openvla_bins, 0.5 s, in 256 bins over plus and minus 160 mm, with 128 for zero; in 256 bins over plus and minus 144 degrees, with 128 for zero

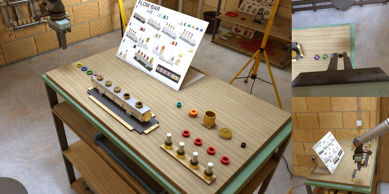R -365 -227 1166, -2 80 59, -68 -45 58, 16. Base. Camera 668, 2 -80 -59

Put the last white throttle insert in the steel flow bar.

128 128 128 128 128 128 0 128 106 128
